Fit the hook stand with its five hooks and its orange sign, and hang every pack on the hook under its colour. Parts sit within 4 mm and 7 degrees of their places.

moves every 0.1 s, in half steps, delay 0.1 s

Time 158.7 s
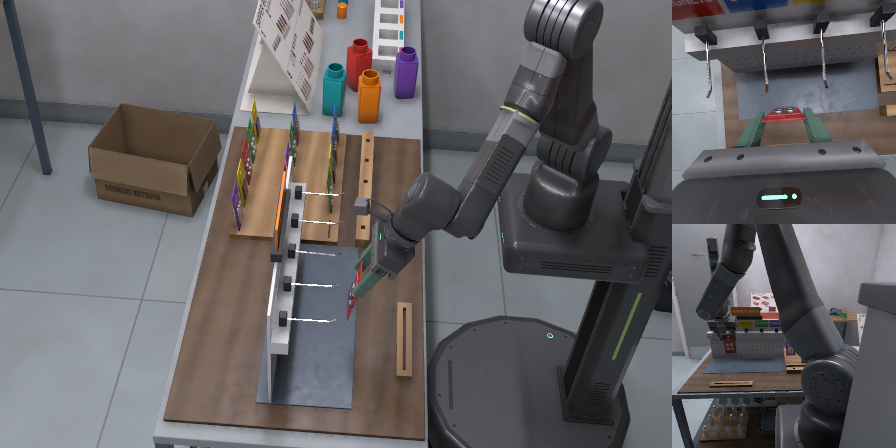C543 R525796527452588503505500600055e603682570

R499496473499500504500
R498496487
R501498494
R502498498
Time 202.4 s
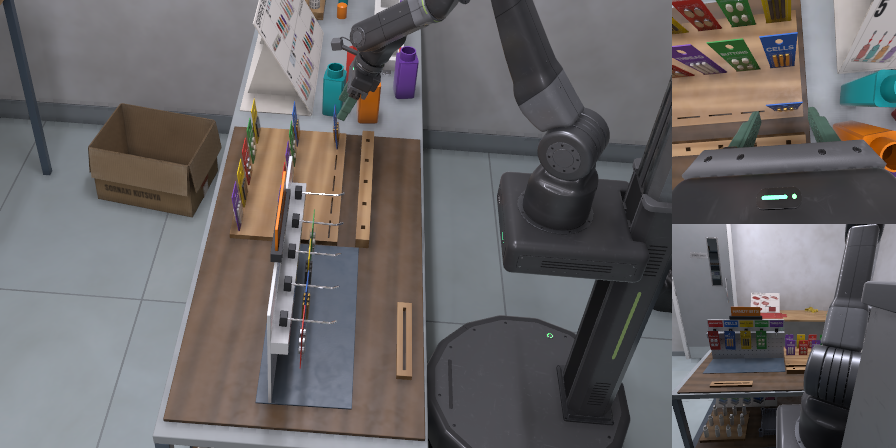C543 R518818692461592502506500600068e579692648

R488532498
R494516499
hold
hold
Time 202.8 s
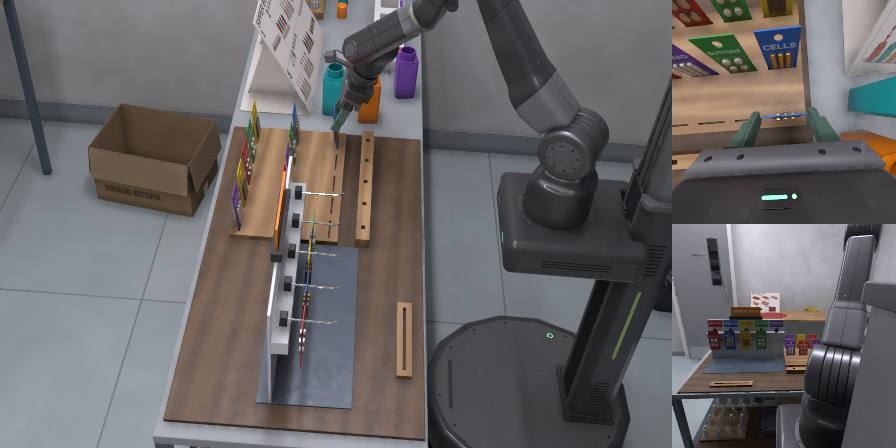C543 R515824692461592502506500600068e576695650

R502498498502500500483
hold
hold
hold
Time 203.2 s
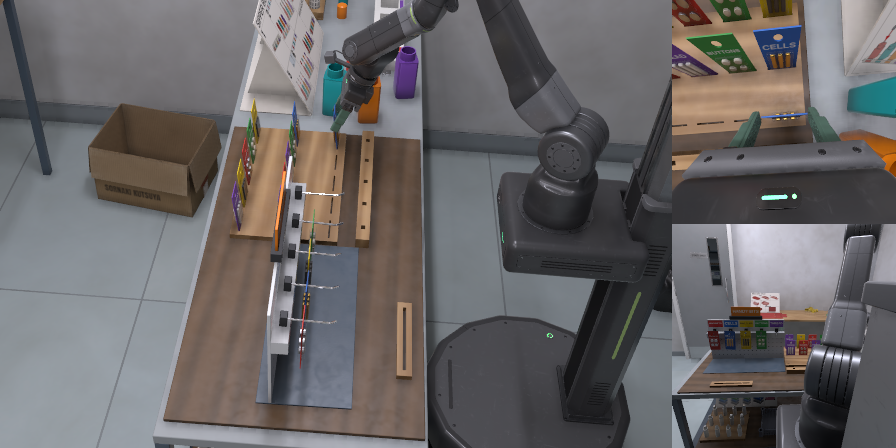C543 R515824692461592503506499600068e576695650

hold
hold
hold
R501498496500500500495
hold
